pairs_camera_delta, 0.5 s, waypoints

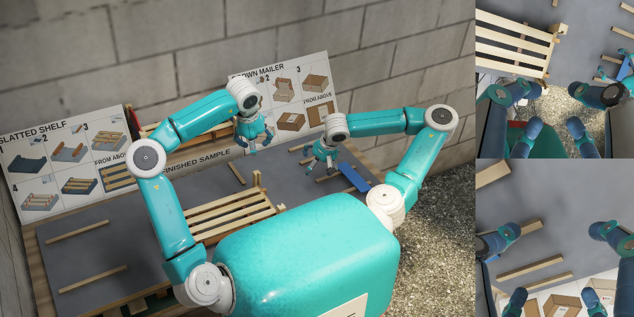R 264 16 1730, -13 50 86, -73 -63 25, 85, tips 0 -49 123, 50 0 123, 0 49 123, -50 0 123. L 48 -43 1471, 16 55 82, 1 -83 56, 39, tips 0 26 124, 25 0 123, 0 -26 123, -26 0 123. Base. Camera 1293, -2 -75 -66

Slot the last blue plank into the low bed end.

R: position x=+122 y=-12 z=+50 rotation rx=+0.3 ry=-5.7 rz=-23.6 thumb thumb_x=+0 thumb_y=+0 thumb_z=+0 index index_x=+0 index_y=+0 index_z=+0 middle middle_x=+0 middle_y=+0 middle_z=+0 ring ring_x=+0 ring_y=+0 ring_z=+0 | L: position x=+5 y=-3 z=+0 rotation rx=-0.3 ry=+0.0 rz=-0.6 grip=+1 thumb thumb_x=+0 thumb_y=+0 thumb_z=+0 index index_x=+1 index_y=+0 index_z=+0 middle middle_x=+0 middle_y=+0 middle_z=+0 ring ring_x=+0 ring_y=+0 ring_z=+0 | base forward=+0 left=+0 turn_left=+0.0
